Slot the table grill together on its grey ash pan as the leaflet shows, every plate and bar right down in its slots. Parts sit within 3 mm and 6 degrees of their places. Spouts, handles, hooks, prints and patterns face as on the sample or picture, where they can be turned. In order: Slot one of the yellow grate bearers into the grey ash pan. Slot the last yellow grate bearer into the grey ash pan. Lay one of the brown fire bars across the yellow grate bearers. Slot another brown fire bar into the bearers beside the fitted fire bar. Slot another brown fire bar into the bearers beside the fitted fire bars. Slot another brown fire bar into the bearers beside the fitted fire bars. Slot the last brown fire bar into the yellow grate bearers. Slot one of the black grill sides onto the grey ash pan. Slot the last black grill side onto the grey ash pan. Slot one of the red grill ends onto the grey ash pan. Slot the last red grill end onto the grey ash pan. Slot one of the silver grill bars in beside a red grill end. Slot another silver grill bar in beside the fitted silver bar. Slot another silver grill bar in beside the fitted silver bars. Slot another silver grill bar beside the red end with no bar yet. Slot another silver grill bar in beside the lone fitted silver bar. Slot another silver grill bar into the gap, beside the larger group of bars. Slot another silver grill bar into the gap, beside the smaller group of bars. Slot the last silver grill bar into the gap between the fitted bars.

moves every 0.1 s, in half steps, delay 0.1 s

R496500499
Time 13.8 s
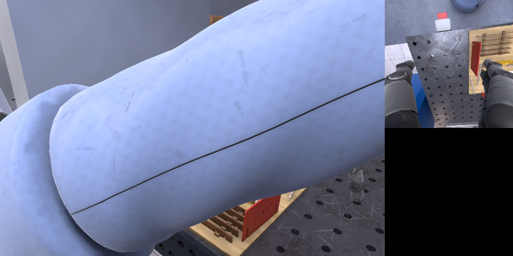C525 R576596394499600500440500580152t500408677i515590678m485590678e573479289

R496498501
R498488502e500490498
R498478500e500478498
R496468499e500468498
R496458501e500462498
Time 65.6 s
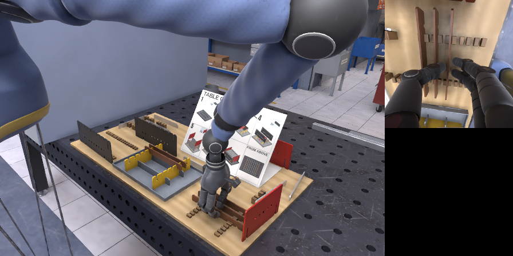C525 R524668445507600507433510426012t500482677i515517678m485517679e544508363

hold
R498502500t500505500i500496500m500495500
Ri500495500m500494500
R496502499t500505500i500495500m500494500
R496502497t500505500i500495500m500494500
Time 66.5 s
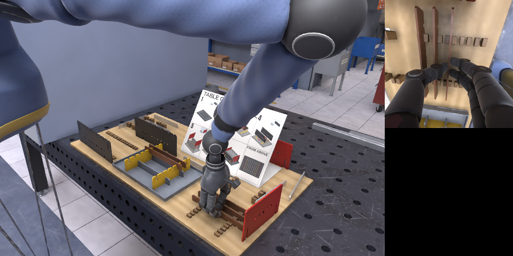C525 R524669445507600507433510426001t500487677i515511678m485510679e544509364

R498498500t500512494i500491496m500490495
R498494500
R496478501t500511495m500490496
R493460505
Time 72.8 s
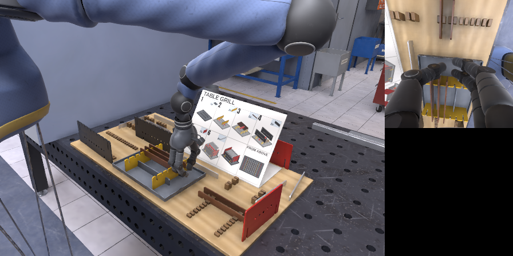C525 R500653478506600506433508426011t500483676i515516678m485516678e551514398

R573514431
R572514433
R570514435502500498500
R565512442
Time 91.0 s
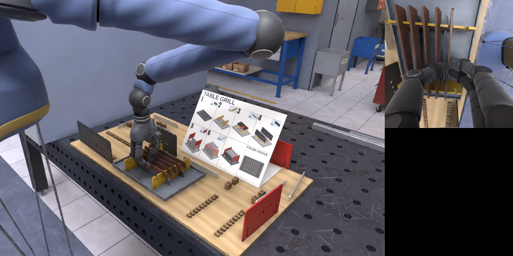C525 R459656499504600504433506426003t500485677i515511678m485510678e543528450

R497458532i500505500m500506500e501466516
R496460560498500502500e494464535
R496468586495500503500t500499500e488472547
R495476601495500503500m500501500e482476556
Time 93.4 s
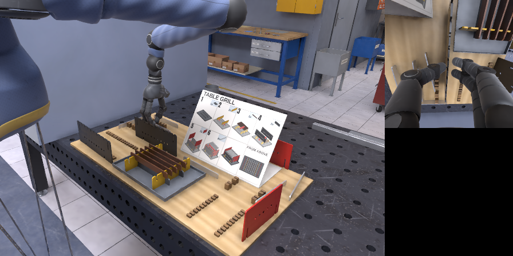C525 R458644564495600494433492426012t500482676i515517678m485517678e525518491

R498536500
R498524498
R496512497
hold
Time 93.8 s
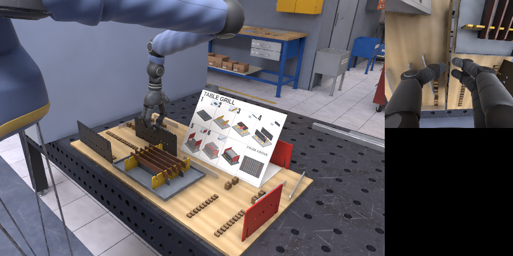C525 R458651564495600494433492426012t500482676i515517678m485517678e524522492

R498502498
hold
hold
Rt500503501i500496500m500495500
R498502500t500504501i500495500
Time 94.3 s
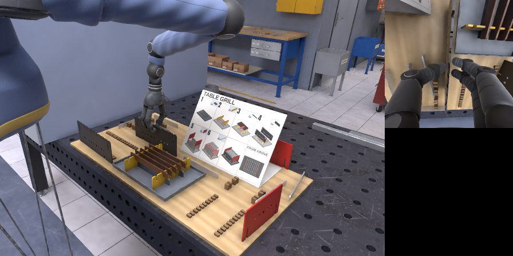C525 R458651564495600494433492426012t500482676i515517678m485517678e524523492

Rm500494500
R498504498t500505500i500495500m500494500
Rt500506500i500495500m500494500
Rt500501500i500495500m500499500
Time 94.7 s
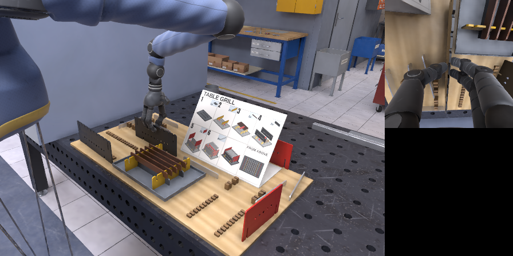C525 R458652564495600494433492426003t500486677i515512678m485511679e524523492

Rt500507497i500496498m500494497
R496500499t500518490i500487493m500485492
Rt500529483i500480488m500478488
R498494500t500530482i500478488m500476488
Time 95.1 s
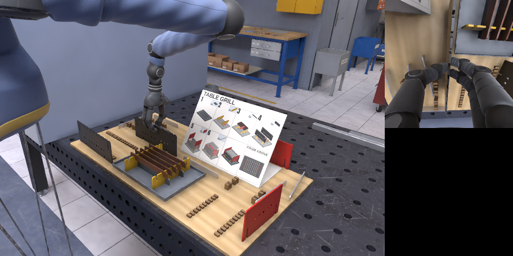C525 R458652564495600494433492426000t500488677i515509678m485509678e524523492

R498482498i500478489e504484499
R499466494e509472495
R510450475
R522436455
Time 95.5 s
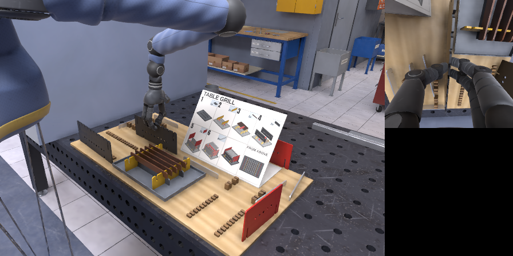C525 R459648563495600494433492426000t500489676i515509677m485509678e525521491

R530428440
R536432431
R541448426e542450434
R544464422e540444430
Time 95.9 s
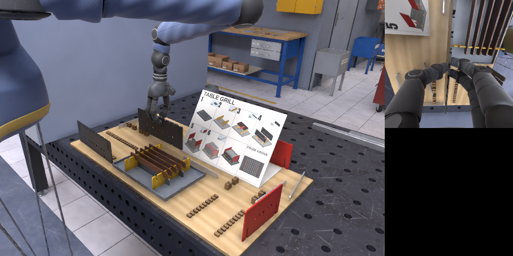C525 R467634549495600495433493426000t500489676i515509677m485509678e534513478

R544472418e540458422
R545480416e539478411
R541486426e532490420
R535490439e524494433
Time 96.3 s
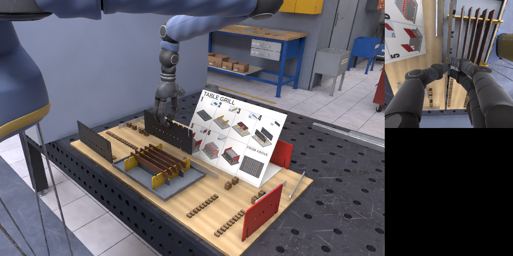C525 R476630533495600495433493426000t500489676i515509677m485509678e543505460

R521500461e516498456
R510514479e506504477
R501514492e501506494
R498506500e500498498
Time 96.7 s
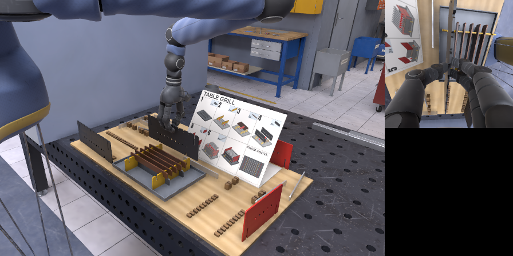C525 R482632523495600494433492426000t500489676i515509677m485509678e546505450

Re500500498
R498494498
hold
hold
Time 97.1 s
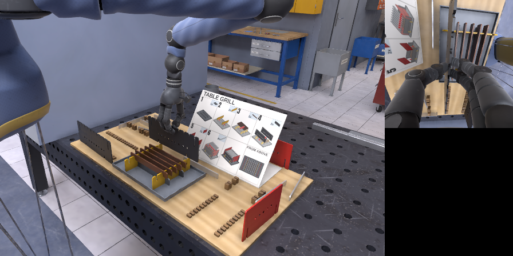C525 R482633523495600494433492426000t500489676i515509677m485509678e546505450

hold
hold
hold
R496494501
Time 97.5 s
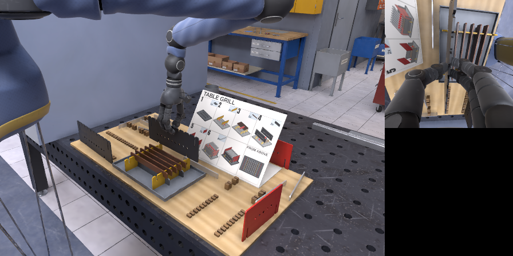C525 R482633523495600494433492426000t500489676i515509677m485509678e546506450

hold
hold
hold
R496502497500500502500
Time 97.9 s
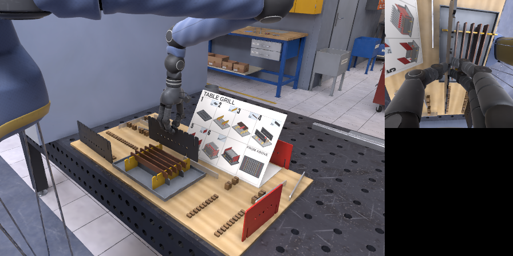C525 R481633524495600494433492426000t500489676i515509677m485509678e546506451

R498510498
R498516498
R498518500
R498522500
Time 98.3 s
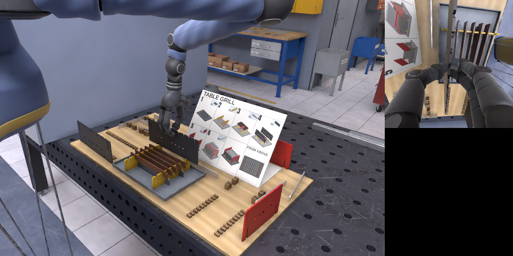C525 R481637523494600494433491426000t500489676i515509677m485509678e546507451

R498528500
R496530499
R496526499
R498514500
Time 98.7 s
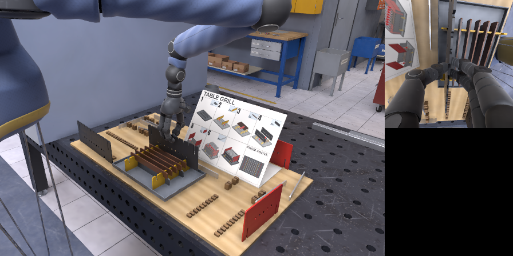C525 R481644524494600494433491426000t500489676i515509677m485509678e545511452

R498504498
hold
hold
R496502499t500515493i500489495m500488495
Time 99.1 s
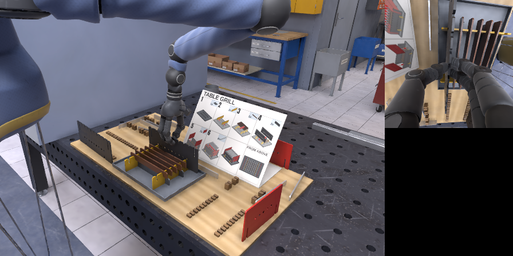C525 R482646523494600494433491426000t500489676i515509677m485509678e545513452

R496504499t500501500i500499500m500499500
Rt500498500i500501500m500501500
R498500498t500497500i500503500m500503500
Rt500497499i500504499m500504499e503492496
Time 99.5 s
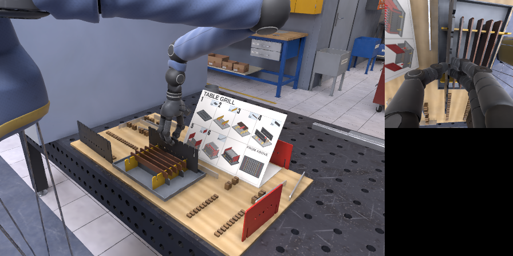C525 R481646523494600494433492426001t500487677i515511678m485510679e545513452

R498496500t500496500i500505500m500506500
R496478499m500505500
R496460497
R486446500
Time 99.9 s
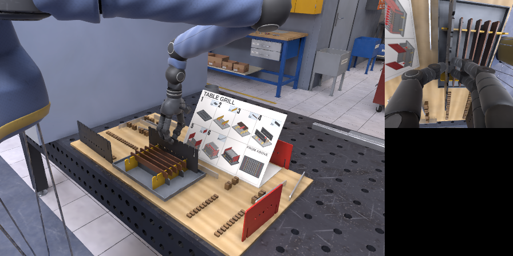C525 R481643524494600494433491426010t500483676i515515678m485516678e545511452

R471440505
R443460515e487478540
R417488521
R403504524
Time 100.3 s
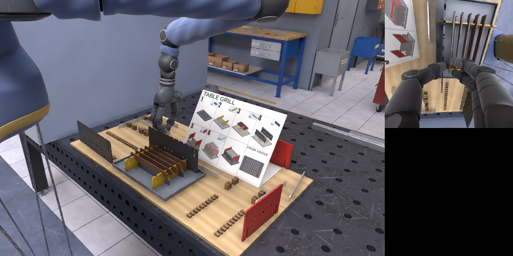C525 R472632526494600494433492426011t500482677i515516678m485517678e545506456

R398508525
R399506523500502500500e460512580
R399506523e456508582
R399506523500502500500e452512581
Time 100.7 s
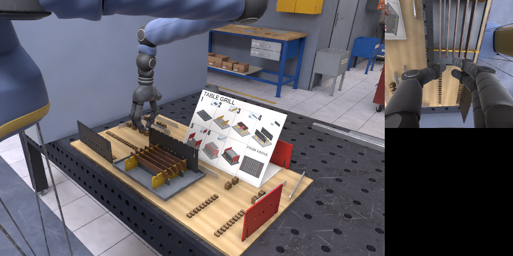C525 R451634532494600494432492427011t500482677i515516678m485517678e536509475

R399506523e448516578
R399506523e445518576
R399508523500502500500e441516575
R399508523e437512574
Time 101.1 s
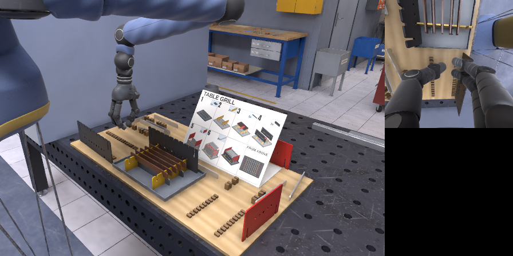C525 R428635538495600494431492428011t500482677i515516678m485517678e524513494

R398506525e428492579
R398506525502502500500e422476580
R401504524e421486572
R410506519e429502557
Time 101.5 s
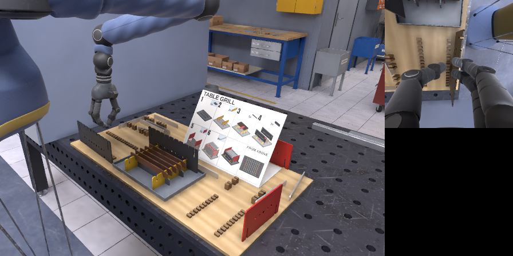C525 R406637544495600494430492429011t500482677i515516678m485517678e506512513

R426508516500500500500e446508542
R451514512e461516526
R473520506e484518509
R489518502e496512501
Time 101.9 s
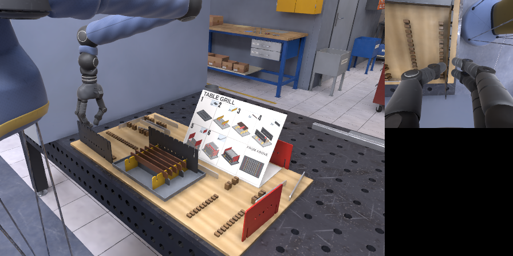C525 R392639547495600494430492429011t500482677i515516678m485517678e493514524

R496514499
hold
R496504497
hold
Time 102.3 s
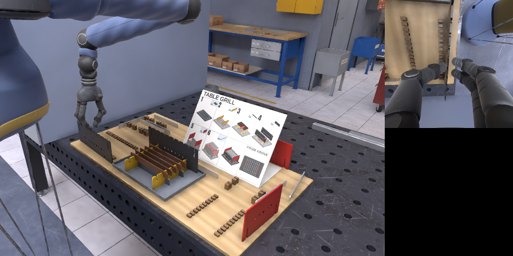C525 R392641548495600494430492429011t500482677i515516678m485517678e491517525

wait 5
R498502498
hold
hold
R498500500
